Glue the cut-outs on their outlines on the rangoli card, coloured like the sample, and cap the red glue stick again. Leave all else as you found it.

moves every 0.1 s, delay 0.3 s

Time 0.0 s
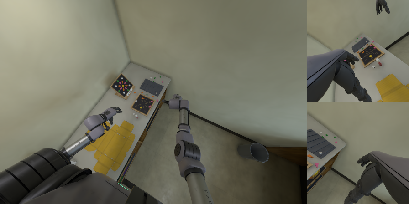C566 R542707343500600500545500589096t515488623i526605624m505606625r484606622l460602603e536626245 L424697305500600500455500411096t515512623i526395624m505394625r484394622l460398603e372622218 E527566

hold
R501500500
R507502500502501499500
R516504499505504497500
R526506498508506496500
R535508496511507495500
R545508494514507493500
R550508490517507492500
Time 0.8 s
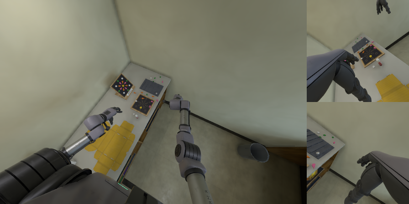C566 R544710343503600505549495587096t515488623i526605624m505606625r484606622l460602603e534630243 L422699306500600500454500411096t515512623i526395624m505394625r484394622l460398603e369624220 E527566

R552505486520505492500
R551502482522501493500
R547496480523496493500
R538486481524491494500
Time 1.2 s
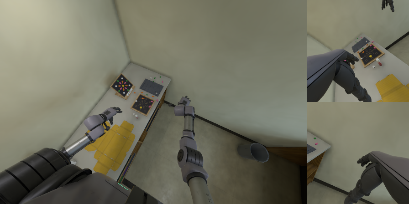C566 R566711341514596525555471578096t515488623i526605624m505606625r484606622l460602603e542635234 L424697305500600500455500411096t515512623i526395624m505394625r484394622l460398603e372622218 E527566

R522472488524485496500
R507456495523478497500
R493442500522473498500
R480437498517469499500
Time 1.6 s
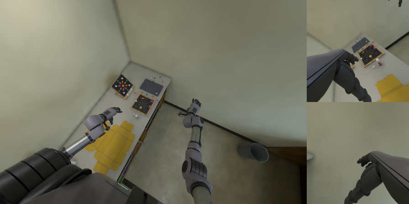C566 R584707335517580557545442568096t515488623i526605624m505606625r484606622l460602603e548642220 L424697305500600500455500411096t515512623i526395624m505394625r484394622l460398603e372622219 E527566

R474442490511467498500
R471451479504466497500
R472462469496467497500
R476474461488470496500
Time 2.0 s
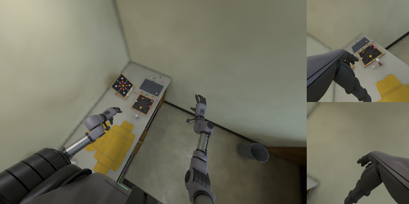C566 R579683334491561579516423562096t515488623i526605624m505606625r484606622l460602603e550646211 L424697305500600500455500411096t515512623i526395624m505394625r484394622l460398603e372622218 E527566

R481482455482475495500
R489489452478480494500
R496493449474486493500
R503494449473491492500
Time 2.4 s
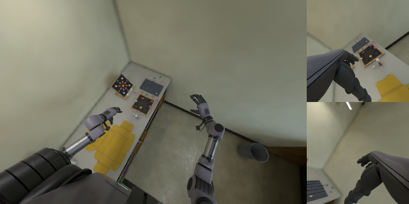C566 R567669319462569561482430569096t515488623i526605624m505606625r484606622l460602603e553647203 L424697305500600500455500411096t515512623i526395624m505394625r484394622l460398603e372622218 E527566

R507494450474496492500
R510493454475500492500
R511493458478503492500
R510492464481505493500
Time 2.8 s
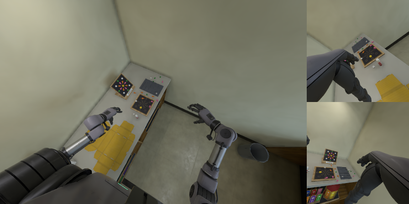C566 R567667296463590525463462585096t515488623i526605624m505606625r484606622l460602603e555648196 L424697305500600500455500411096t515512623i526395624m505394625r484394622l460398603e372622218 E527566

R509493470484506494500
R508493476487505495500
R505494483491504496500
R503496490495502498500
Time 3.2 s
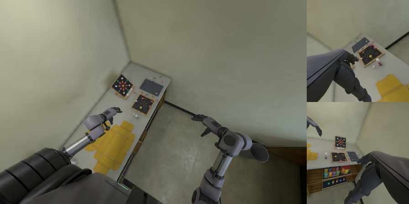C566 R572665278474597497466494594096t515488623i526605624m505606625r484606622l460602603e556648192 L424697305500600500455500411096t515512623i526395624m505394625r484394622l460398603e372622218 E527566

R501498496
hold
R499500501500500500500
hold
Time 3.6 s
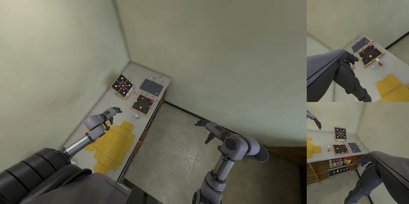C566 R574663271479597487471506596096t515488623i526605624m505606625r484606622l460602603e557648191 L424697305500600500455500411096t515512623i526395624m505394625r484394622l460398603e372622218 E527566

hold
B501500497
R500500500 B502501491
B503502484
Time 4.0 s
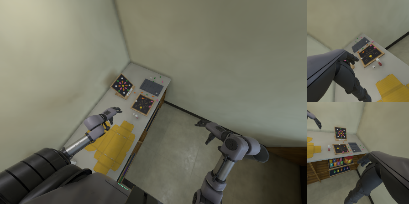C566 R574663271479597487471506596096t515488623i526605624m505606625r484606622l460602603e556648191 L424697305500600500455500411096t515512623i526395624m505394625r484394622l460398603e372622218 E527566

B505503476
B507503469
B508504462
B509505455
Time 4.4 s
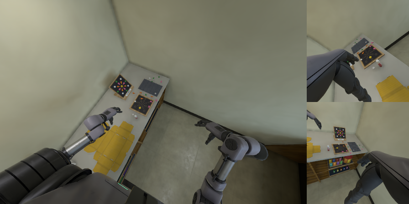C567 R575665266478597488474506596096t515488623i526605624m505606625r484606622l460602603e555651186 L426700305500600500453500412096t515512623i526395624m505394625r484394622l460398603e372624221 E527566

B511505449
B513506443
B514506437
B514507432
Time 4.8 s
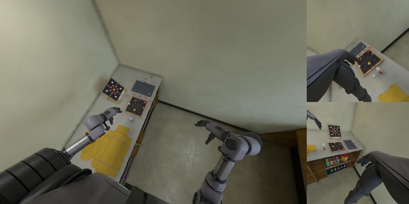C566 R578665268478597488475506597096t515488623i526605624m505606625r484606622l460602603e558650188 L430699308500600500452500413096t515512623i526395624m505394625r484394622l460398603e375624226 E527566

B515507428
B516507424
B517507421
B518508418
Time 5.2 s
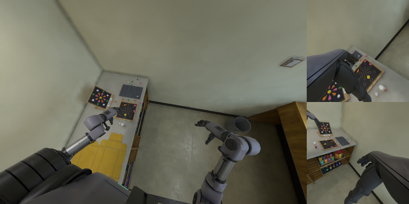C566 R581669268478597489477506597096t515488623i526605624m505606625r484606622l460602603e559654189 L434703312500600500450500413096t515512623i526395624m505394625r484394622l460398603e378628232 E527566

B518508416
B519509414
B519508413
B519508412
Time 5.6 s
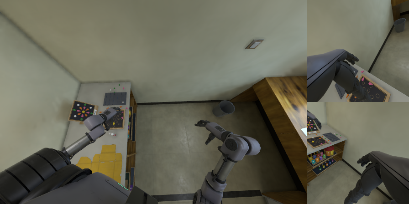C566 R578666267478597489478506597096t515488623i526605624m505606625r484606622l460602603e555652187 L431701311500600500449500414096t515512623i526395624m505394625r484394622l460398603e375626232 E527566

B519508414
B518508415
R500500500 B518508417
B517508421
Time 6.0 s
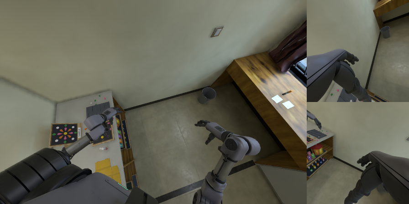C566 R581669262478597489478506597096t515488623i526605624m505606625r484606622l460602603e558654182 L434703306500600500449500414096t515512623i526395624m505394625r484394622l460398603e377628227 E527566

B516508424
B516507426
B515507431
B514506438
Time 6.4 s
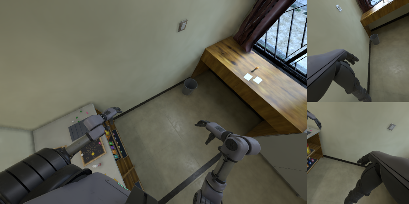C566 R578663261478597489477506597096t515488623i526605624m505606625r484606622l460602603e555648181 L430697305500600500450500414096t515512623i526395624m505394625r484394622l460398603e374622225 E527566

B512506442
B511505448
B510505454
B509504461
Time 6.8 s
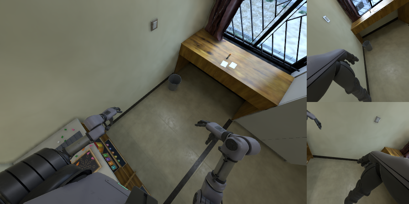C566 R577666267478597489476506597096t515488623i526605624m505606625r484606622l460602603e556652188 L429701309500600500451500413096t515512623i526395624m505394625r484394622l460398603e374625228 E527566

B507503467
B505502475
B503502482
B502502489
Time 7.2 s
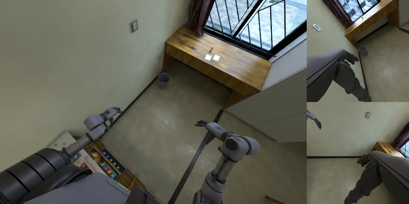C566 R577666267478597488474506596096t515488623i526605624m505606625r484606622l460602603e557652188 L428700307500600500452500412096t515512623i526395624m505394625r484394622l460398603e374625222 E527566

hold
B500501495
B499502488
B498504480
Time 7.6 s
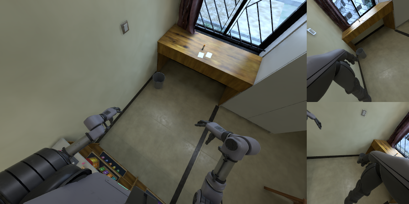C566 R576667270479597488471506596096t515488623i526605624m505606625r484606622l460602603e558652191 L426701306500600500455500411096t515512623i526395624m505394625r484394622l460398603e374626219 E527566

B498506472
B497508465
B497509459
B496511453
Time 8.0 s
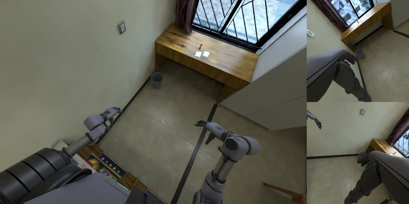C566 R577666269478597488473506596096t515488623i526605624m505606625r484606622l460602603e557652189 L427701306500600500453500412096t515512623i526395624m505394625r484394622l460398603e374626222 E527566

B496512445
B496513440
B496514435
B495516431
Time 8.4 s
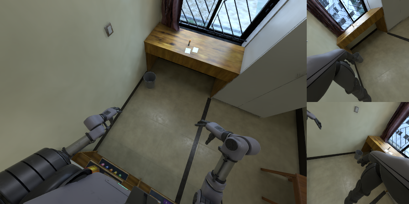C568 R578667266478597488475506597096t515488623i526605624m505606625r484606622l460602603e557653186 L430702307500600500452500413096t515512623i526395624m505394625r484394622l460398603e374626225 E527566

B494517426
B494517422
B495518419
B495518418
